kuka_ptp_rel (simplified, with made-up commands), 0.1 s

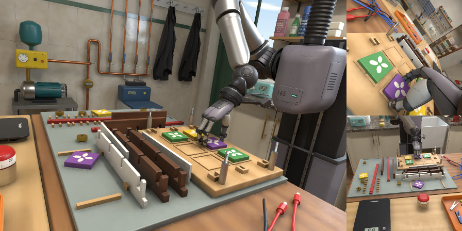R joints 136 11 37 130 59 47 -55, 418 -9 46, -1 -2 -100, 100 3 -1, 52, tips 14 7 105, 17 71 105, 3 71 105, -9 34 55. Torso joints 756. Base. Camera 856 425 261, -55 -80 -25, -84 54 12

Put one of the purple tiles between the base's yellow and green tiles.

PTP_REL {A1 -0.13, A2 0.31, A3 -0.08, A4 0.20, A5 -0.71, A6 0.01, A7 0.51}
GRIP(36.9)
